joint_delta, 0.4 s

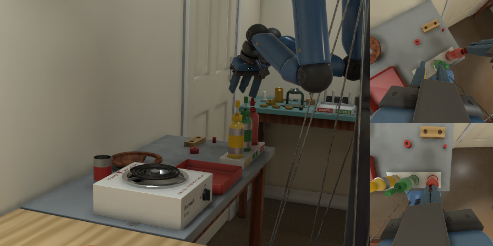R joints -25 -12 126 -1 -99 0, 375 -82 228, 24 10 -97, 41 -91 1, 7. L joints -28 -22 137 0 -85 1, 356 70 267, 45 -23 -87, -45 -89 0, 32. Torso joints 845. Base. Camera -582 1660 521, 58 -79 -21, -80 -60 2

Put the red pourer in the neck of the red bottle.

R500492475500534500493 B500500500
